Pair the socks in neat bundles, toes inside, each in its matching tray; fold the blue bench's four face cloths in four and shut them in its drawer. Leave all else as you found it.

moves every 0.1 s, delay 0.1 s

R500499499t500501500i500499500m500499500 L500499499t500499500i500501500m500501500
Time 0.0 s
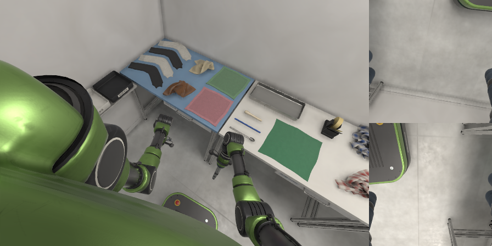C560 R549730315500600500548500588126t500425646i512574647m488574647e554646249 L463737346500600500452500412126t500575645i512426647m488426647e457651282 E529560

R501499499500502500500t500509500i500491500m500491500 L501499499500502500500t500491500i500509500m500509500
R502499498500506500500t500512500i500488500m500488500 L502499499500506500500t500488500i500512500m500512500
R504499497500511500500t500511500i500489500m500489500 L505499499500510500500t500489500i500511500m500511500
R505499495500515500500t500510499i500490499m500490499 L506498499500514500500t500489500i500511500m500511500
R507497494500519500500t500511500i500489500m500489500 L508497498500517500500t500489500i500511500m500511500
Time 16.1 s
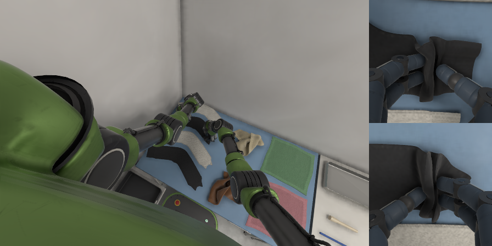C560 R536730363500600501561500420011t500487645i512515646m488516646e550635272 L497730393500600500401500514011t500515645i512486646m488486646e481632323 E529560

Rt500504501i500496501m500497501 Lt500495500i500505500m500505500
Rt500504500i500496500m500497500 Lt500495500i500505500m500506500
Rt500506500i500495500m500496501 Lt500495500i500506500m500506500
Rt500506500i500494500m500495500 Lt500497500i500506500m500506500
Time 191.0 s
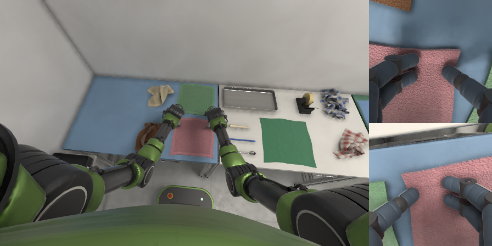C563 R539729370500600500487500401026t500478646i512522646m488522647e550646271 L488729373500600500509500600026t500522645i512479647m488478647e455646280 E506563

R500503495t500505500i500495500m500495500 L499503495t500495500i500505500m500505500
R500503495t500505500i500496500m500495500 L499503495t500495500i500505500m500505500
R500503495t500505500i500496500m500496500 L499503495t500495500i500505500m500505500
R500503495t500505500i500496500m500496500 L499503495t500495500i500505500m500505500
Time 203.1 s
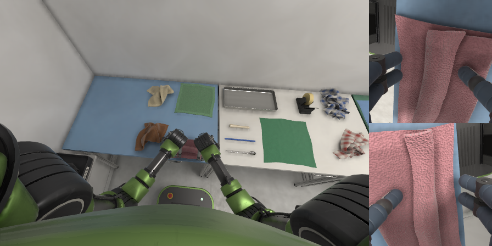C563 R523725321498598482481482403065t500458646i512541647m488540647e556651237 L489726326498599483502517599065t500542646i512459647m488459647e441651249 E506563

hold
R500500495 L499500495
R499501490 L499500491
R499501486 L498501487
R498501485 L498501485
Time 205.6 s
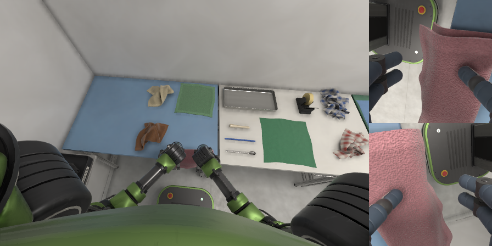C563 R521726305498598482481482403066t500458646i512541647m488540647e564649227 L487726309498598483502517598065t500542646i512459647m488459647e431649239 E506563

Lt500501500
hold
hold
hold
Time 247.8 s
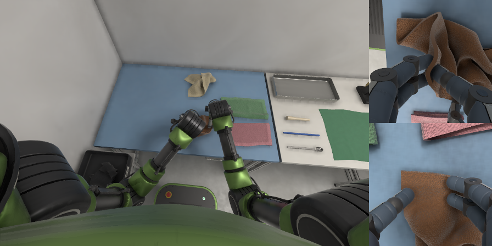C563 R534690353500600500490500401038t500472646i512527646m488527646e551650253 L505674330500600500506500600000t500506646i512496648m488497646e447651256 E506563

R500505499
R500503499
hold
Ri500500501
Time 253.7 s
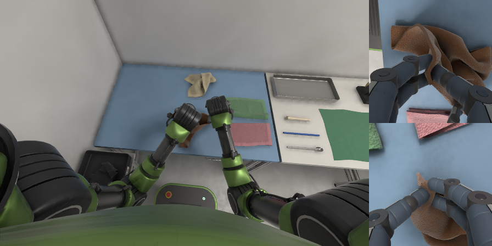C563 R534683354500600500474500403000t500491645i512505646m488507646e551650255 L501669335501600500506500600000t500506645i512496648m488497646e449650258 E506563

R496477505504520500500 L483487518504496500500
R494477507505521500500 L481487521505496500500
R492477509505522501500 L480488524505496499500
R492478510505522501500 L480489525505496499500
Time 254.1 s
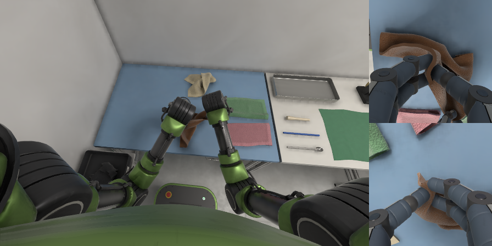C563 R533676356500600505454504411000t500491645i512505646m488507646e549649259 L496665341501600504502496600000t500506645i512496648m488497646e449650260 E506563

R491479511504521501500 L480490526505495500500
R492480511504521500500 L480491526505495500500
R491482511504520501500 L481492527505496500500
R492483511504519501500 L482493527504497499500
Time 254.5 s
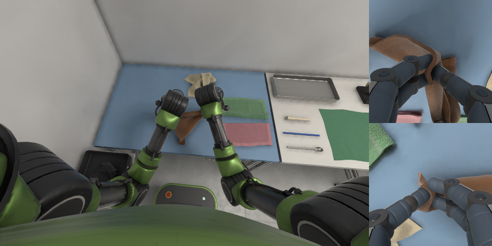C563 R530669359501600510434508425000t500491644i512505646m488506646e546647265 L490662350501600509497491600000t500506645i512496647m488497646e450650263 E506563

R491484511504518502500 L483494527504497499500
R491485512504517502500 L484494527504497500500
R491486512504517502500 L484495528504497500500
R490486513504517502500 L484494529504498500500
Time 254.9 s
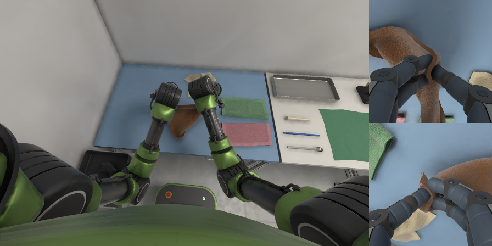C563 R527664364501599514420509441000t500492644i512505646m488507646e542645271 L484660359502599513494487599000t500506645i512496647m488497646e451649266 E506563

R490487514504517502500 L484496529504498499500
R489488515504517502500 L485496530504498499500
R489489515504517502500 L485497530504497499500
R490490514504516502500 L486497530504497500500
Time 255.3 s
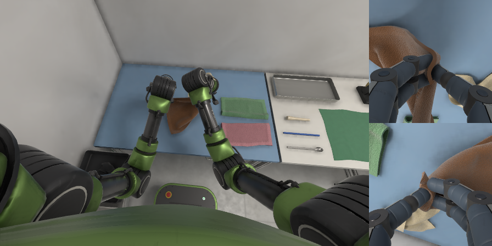C563 R524660369502598518410509458000t500492644i512505646m488507646e539642277 L479659369502598517491483598000t500506645i512496647m488497646e452649271 E506563

R493493510503512502500 L490498521503498500500
L494499511
hold
hold
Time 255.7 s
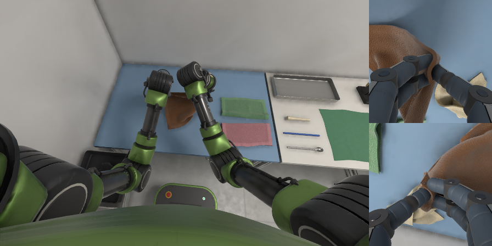C563 R521658372502598521405509470000t500492644i512505646m488507646e536639282 L476658376503598520489480597000t500506645i512496647m488497646e452648275 E506563

hold
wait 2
R502498499 L499498499
R502494499e501494500 L499493499e500494501
R502486498e501487500 L500486498e500486500
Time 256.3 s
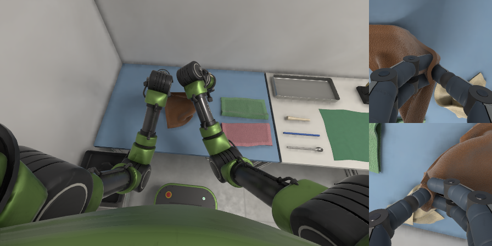C563 R521658372502598521405508470000t500492644i512505646m488507646e536639283 L476658377503598520489480597000t500506645i512496647m488497646e452648276 E506563

R502478498e501478500 L500478498e500478500
R502471498e500473501 L500471498e500473501
R502467498e500471502 L499466498e501471503
R501466499e499471503 L499466498e501471503
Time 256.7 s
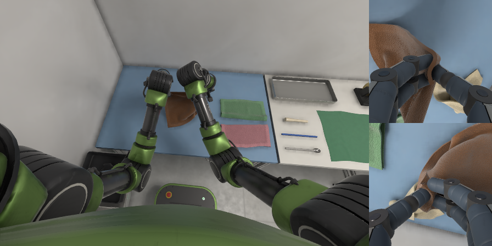C563 R521657372502598521405508470000t500492644i512505646m488507646e536639283 L476658377503598521489480597000t500506645i512496647m488497646e452647276 E506563

R501470499e500472501 L499470498e500472502
R502472499e500472501 L499472499e500472501
R502472498e501472500 L499472499e500472501
R502472498e501472500 L500471498e500472501
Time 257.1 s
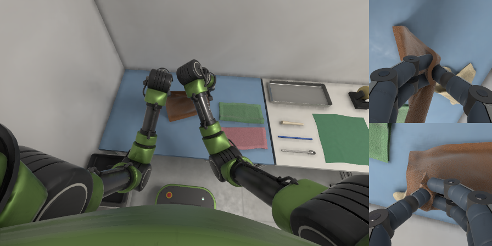C563 R521656372502598521405508470000t500492644i512505646m488507646e535639283 L476656377503598521489480597000t500506645i512496647m488497646e452647276 E506563

R502472498e501472500 L500472498e500472500
R502472498e500472500 L500472498e500472500
R502473498e501472500 L499472498e500472500
R502473498e501472500 L499472498e500472500
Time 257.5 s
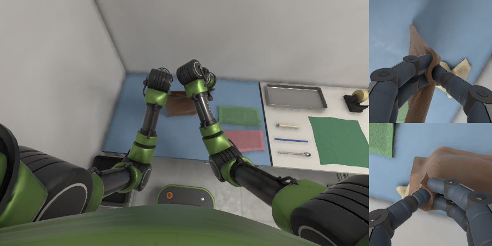C563 R521656372502598521405508470000t500492644i512505646m488507646e535639283 L476656377503598521489480597000t500506645i512496647m488497646e452647276 E506563

R502473498e501472500 L499472498e500472500
R502475498e501472499 L499475498e500472499
R502480498e501475498 L499480498e499475497
Re501483499 Le499483498
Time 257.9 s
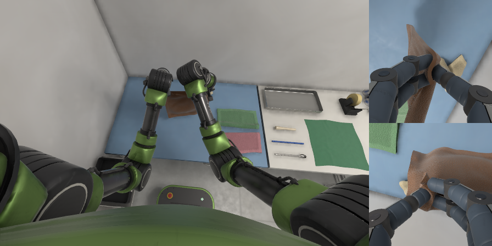C563 R521656372502598521405508470000t500492644i512505646m488507646e535639283 L476656377503598521489480597000t500506645i512496647m488497646e452647276 E506563

hold
hold
hold
hold
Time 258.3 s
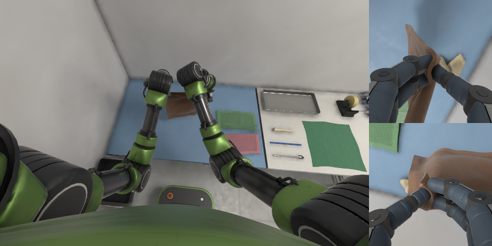C563 R521658372502598521405508470000t500492644i512505646m488507646e536639282 L476658377503598520489480597000t500506645i512496647m488497646e452648275 E506563

hold
hold
hold
hold
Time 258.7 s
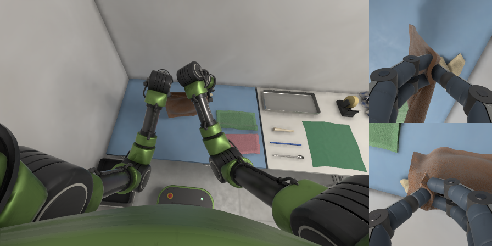C563 R521658372502598521405508470000t500492644i512505646m488507646e536639282 L476658376503598520489480597000t500506645i512496647m488497646e452648275 E506563

hold
hold
hold
hold
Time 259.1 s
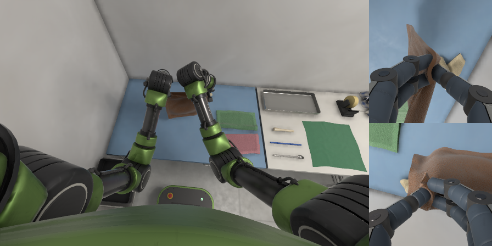C563 R521658372502598521405508470000t500492644i512505646m488507646e536639282 L476658377503598520489480597000t500506645i512496647m488497646e452648275 E506563

L500499498
hold
hold
hold
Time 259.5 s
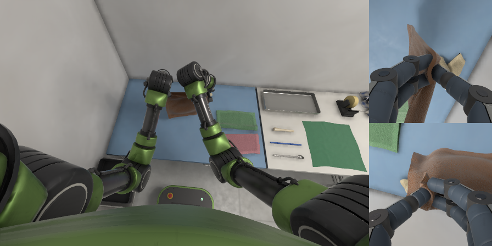C563 R521658372502598521405508470000t500492644i512505646m488507646e536639282 L476658376503598520489480597000t500506645i512496647m488497646e452648275 E506563

R503500513 L501500513
R504500527 L502500527500501501500
R506502537 L503502536
R506504538 L503503536
R506505532 L503505530501501501500
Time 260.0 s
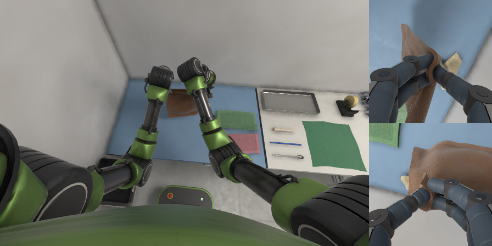C563 R522658379502598521405508470000t500492644i512505646m488507646e535636288 L477658383502598520490480597000t500506645i512496647m488497646e454646281 E506563

R505505525 L502505523501501501500
R504506516 L501506515501501501500
R503507510 L501506509501501501500
R503511503 L500510503503501501500
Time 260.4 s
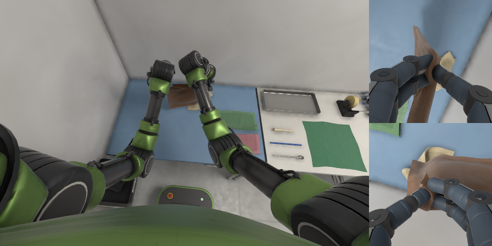C563 R523660388502598521405508470000t500492644i512505646m488507646e534632293 L478660392502598521491480598000t500506645i512496647m488497646e455643287 E506563

R502514498 L499513497505501500500
R502517493 L499517491507500500500
R501520488 L498520486508500500500
R501522483 L498522482507500500500
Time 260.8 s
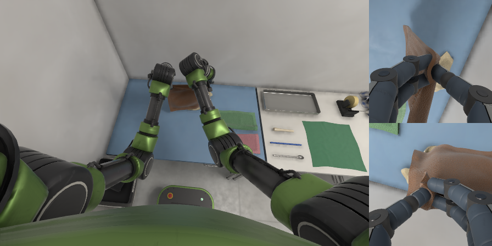C563 R523664389502598521405508470000t500492644i512505646m488507646e534632293 L478664393502597525492476597000t500506645i512496647m488497646e454645284 E506563

R500524480 L497524478505500500500
R500527475 L497527474504500500500
R499530471 L497530469503500500500
R499533465499500499500 L497532465503500500500
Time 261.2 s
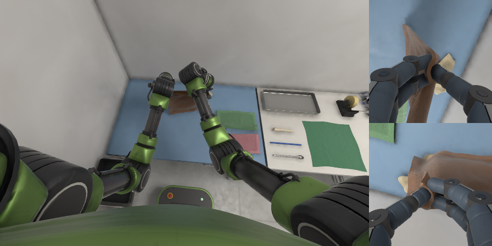C563 R522672384502598521405508470000t500492644i512505646m488507646e536636288 L477672387503595531492469595000t500506645i512496647m488497646e451648274 E506563

R499533462 L496533461503500500500
R499534459 L495534458503500500500
R499534458 L495534457503500500500
R499534458 L496534458503500500500
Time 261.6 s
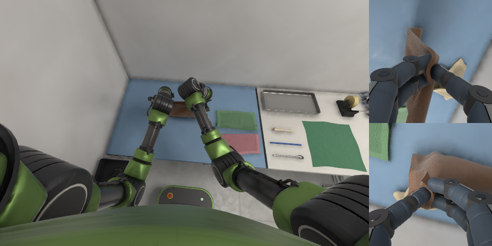C563 R521682373503598521405509470000t500492644i512505646m488507646e538642277 L476683376503594534492466594000t500506645i512496647m488497646e447650260 E506563

R498533459 L496533460503500500500
R499533461 L496532461503500500500
R499532462 L496532462503500500500
R499532463 L496531462503500500500
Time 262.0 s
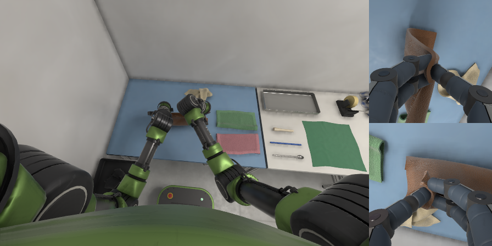C563 R520693360503598521405509470000t500492644i512505646m488507646e541646267 L475693364504593537492463593000t500506645i512496647m488497646e442650247 E506563

R499531463 L495531462503500500500t500469479
R499531463 L496531462503500500500
R499530463 L495531462503500501500
R499530464 L496530463503500501500
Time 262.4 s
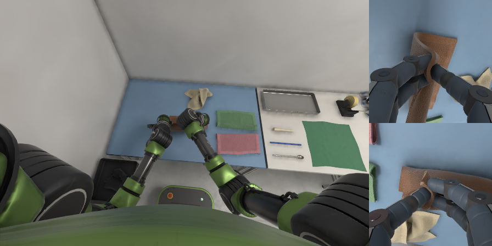C563 R519703349503598521405509470000t500492644i512505646m488507646e545649258 L474703352504591540492460591000t500506645i512496647m488497646e436649236 E506563

R499529465 L496529464503500500500
R499528466 L496527466503500500500
R499526468 L496525468503500500500
R500525470 L496523470504500500500
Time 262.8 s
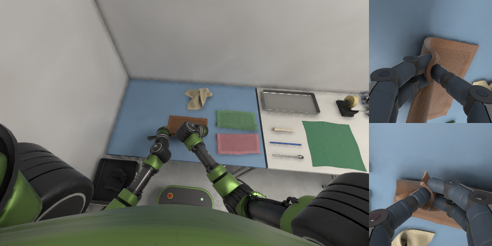C563 R518712339503598521405509470000t500492644i512505646m488507646e548650251 L473713342504590543492457590000t500506645i512496647m488497646e431647229 E506563

R500523472 L496522472505500500500
R500522475 L496520474505500500500
R500521476 L496519475505500500500
R500520478 L497517477505500500500
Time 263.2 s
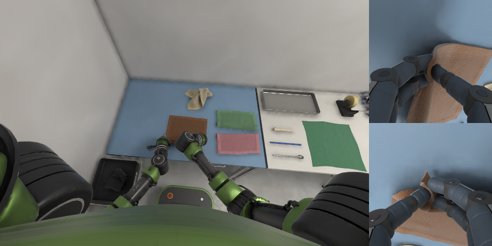C563 R517720330503598521405509470000t500492644i512505646m488507646e551651246 L472720333505588548492453588000t500506645i512496647m488497646e425645227 E506563

R501518480 L497516479505499500500
R501513485 L498511485504499500500
L498505491
hold
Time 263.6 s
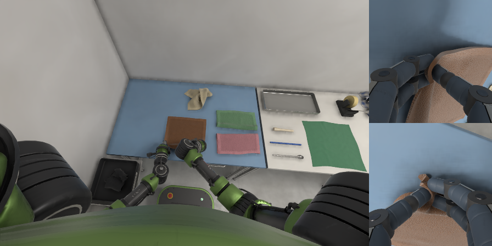C563 R517726325503598521405509470000t500492644i512505646m488507646e553651244 L472725327505585552491448585000t500506645i512496647m488497646e421644227 E506563

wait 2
Rt500528482i500477487m500477487 Li500527484m500524486
Rt500518489i500487492m500486492 Lt500480487i500516490m500514491
Rt500498498i500505498m500504498 Lt500502497i500495497m500494498
Rt500484501i500518500m500516500 Lt500518500i500484499m500480500
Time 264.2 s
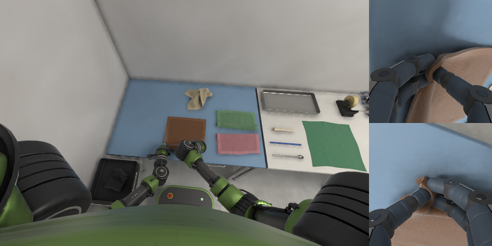C563 R517726324503598521405509470000t500492644i512506646m488507646e553651244 L471725326505585553491448585000t500506645i512496647m488497646e420644227 E506563

Rt500480502i500519501m500518501 Lt500522501i500480500m500479501
Rt500482502i500517501m500517501 L500500498500500500500t500522502i500479501m500480501
Rt500492501i500508501m500507501 Lt500509501i500489501m500491501
Rt500498500i500502500 Lt500501500i500496500m500498500
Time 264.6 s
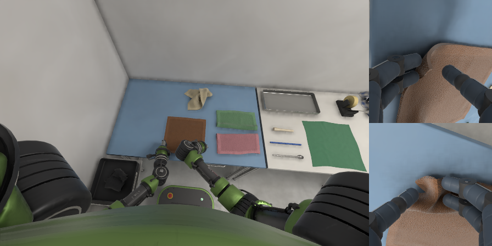C563 R517727324503598520405509470032t500475645i512523646m488524646e553651244 L471726326505585553491448585030t500525645i512478646m488477646e420643227 E506563

Rt500501500m500499500 Li500501500
R501499499i500499500 Lt500498500
R502499499m500499500 L500499499
L499499499
R503499499 L499498499
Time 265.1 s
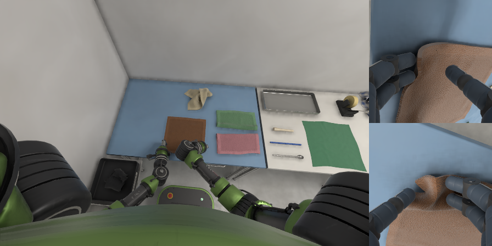C563 R517726323503598520405509470035t500473645i512525646m488526647e553651243 L471726326505585553491448585034t500526645i512475646m488475646e420643227 E506563

R504498498 L498498497
R506497498 L496497495
R508495497 L495495492
R509492497500499500500 L494492492499500500500
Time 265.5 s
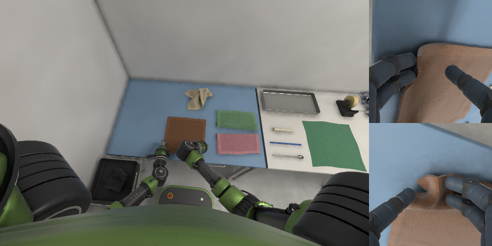C563 R518726323503598520405509470035t500474645i512525646m488525647e554651243 L470725325505585553491448585034t500526645i512475646m488475646e419643226 E506563

R510484497499495500500 L495484493494500501500
R510475499498490499500 L496475495489500501500
R510468500498487498500 L498467498485500502500
R509466501497485497500 L500464500483500502500
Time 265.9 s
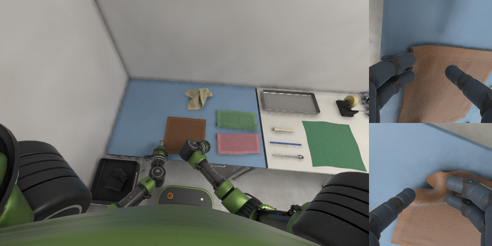C563 R521722323502598519407509465035t500474645i512525646m488525647e556651240 L468721323504588548491452587034t500526645i512475646m488475646e418641222 E506563

R506471503497483497500 L501469502484500501500
R504478504496480498500 L502477504486500501500
R502484507496478498500 L503483509489500501500
R502487510496478498500 L504486514490500501500
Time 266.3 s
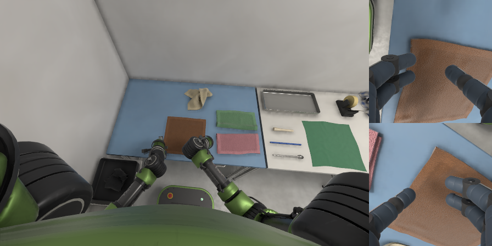C563 R523712323501599516415510448035t500474645i512525646m488525647e558650236 L468711323503595532491468594034t500526645i512475646m488475646e421641220 E506563

R502488513496477498500 L504488520490499501500
R502489516496477499500 L505490525490499501500
R502490518496477499500 L506491530489499501500
R502491521496478499500 L507492534489499501500
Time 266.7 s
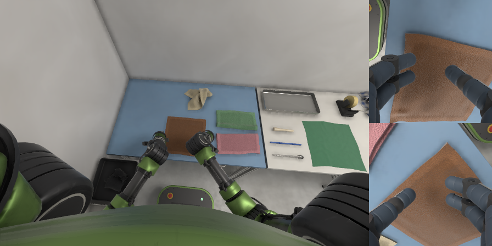C563 R524708327500599511431508428035t500474645i512525646m488525647e558650236 L469707329501598521491479597034t500526645i512475646m488475646e429645225 E506563

R502492524496478499500 L508493539490499501500
R503493526496477498500 L509494543490499501500
R503495528497477498500 L509495548490499501500
R503495531497477498500 L509496548491499500500
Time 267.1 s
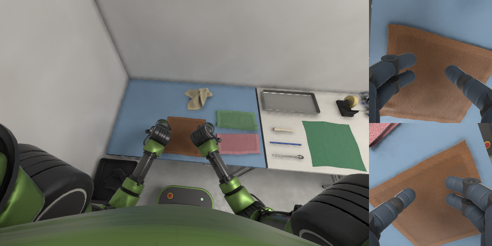C563 R525706334499600505452504412035t500474645i512525646m488525647e556651239 L472705341500600509490491599034t500526645i512475646m488475646e438649239 E506563

R504497533496478499500 L507497535493499500500
R504497533496479499500 L504498519
R503498523498485499500
hold
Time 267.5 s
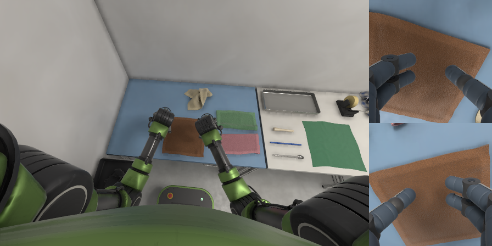C563 R526705344500600500476500403035t500474645i512525646m488525647e552650246 L474704353500600500489500599034t500526645i512475646m488475646e445651254 E506563

hold
R500498500500499500500
hold
hold
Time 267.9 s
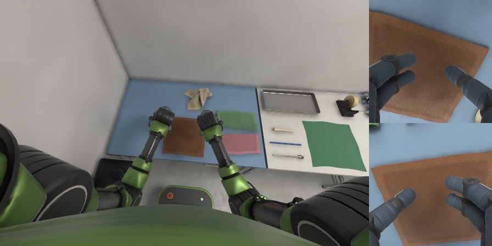C563 R526704348500600500483500401035t500474645i512525646m488525647e552650249 L474704353500600500489500599034t500526645i512475646m488475646e445651255 E506563

hold
R500500499
hold
R500500498
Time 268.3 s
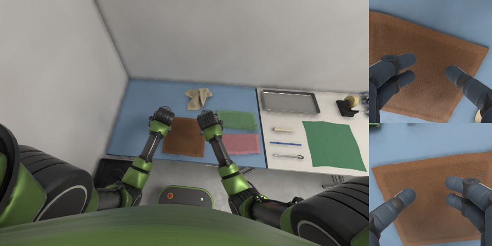C563 R526704348500600499483500401035t500474645i512525646m488525647e551650249 L474704353500600500489500599034t500526645i512475646m488475646e445651255 E506563

hold
hold
hold
R499514499500499500500t500496500i500504500m500504500 L499513499500503500500t500504500i500496500m500496500
